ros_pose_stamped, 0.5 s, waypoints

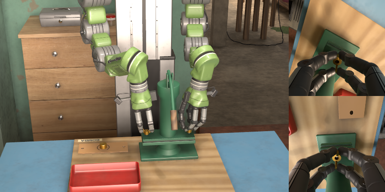R 478 -23 111, -1 15 -99, -100 1 1, 0, tips 19 -6 145, 18 10 146, -18 5 146, -18 -10 146. L 475 128 112, 0 -17 -99, 88 47 -8, 0, tips 18 9 147, 18 -6 146, -18 -9 147, -18 6 146. Base. Camera 1903 -97 864, -91 4 -40, 5 100 -1
right_pose: {position: {x: 0.4779, y: -0.0233, z: 0.1111}, orientation: {x: -0.702, y: 0.708, z: 0.055, w: 0.049}}
right_gripper: {position: 0.0000}
right_thumb: {thumb_x: 0.0187, thumb_y: -0.0059, thumb_z: 0.1454}
right_index: {index_x: 0.0184, index_y: 0.0097, index_z: 0.1460}
right_middle: {middle_x: -0.0184, middle_y: 0.0054, middle_z: 0.1456}
right_ring: {ring_x: -0.0184, ring_y: -0.0102, ring_z: 0.1464}
left_pose: {position: {x: 0.4752, y: 0.1280, z: 0.1115}, orientation: {x: 0.510, y: 0.856, z: -0.074, w: 0.044}}
left_gripper: {position: 0.0000}
left_thumb: {thumb_x: 0.0182, thumb_y: 0.0090, thumb_z: 0.1466}
left_index: {index_x: 0.0184, index_y: -0.0059, index_z: 0.1458}
left_middle: {middle_x: -0.0184, middle_y: -0.0086, middle_z: 0.1467}
left_ring: {ring_x: -0.0184, ring_y: 0.0064, ring_z: 0.1461}
base: {forward: 0.0000, left: 0.0000, turn_left: 0.000}

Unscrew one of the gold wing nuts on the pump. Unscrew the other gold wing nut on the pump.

right_pose: {position: {x: 0.4774, y: -0.0234, z: 0.1117}, orientation: {x: -0.972, y: 0.202, z: 0.028, w: 0.118}}
right_thumb: {thumb_x: 0.0187, thumb_y: 0.0028, thumb_z: 0.1409}
right_index: {index_x: 0.0184, index_y: -0.0056, index_z: 0.1398}
right_middle: {middle_x: -0.0184, middle_y: -0.0087, middle_z: 0.1379}
right_ring: {ring_x: -0.0184, ring_y: 0.0056, ring_z: 0.1391}
left_pose: {position: {x: 0.4747, y: 0.1290, z: 0.1118}, orientation: {x: -0.050, y: 0.990, z: -0.132, w: -0.004}}
left_thumb: {thumb_x: 0.0182, thumb_y: -0.0016, thumb_z: 0.1418}
left_index: {index_x: 0.0184, index_y: 0.0083, index_z: 0.1385}
left_middle: {middle_x: -0.0184, middle_y: 0.0077, middle_z: 0.1392}
left_ring: {ring_x: -0.0184, ring_y: -0.0091, ring_z: 0.1387}
